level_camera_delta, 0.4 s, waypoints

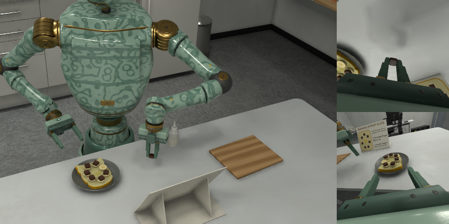R -333 1092 1406, 61 31 -73, -76 -1 -65, 80. L -4 1099 1357, -3 100 -9, 97 1 -23, 21. Base. Camera 1176, 3 55 83, 100 -6 0

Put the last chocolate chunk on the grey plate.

R500500500500500500500 L356500471500520501499 B500500500
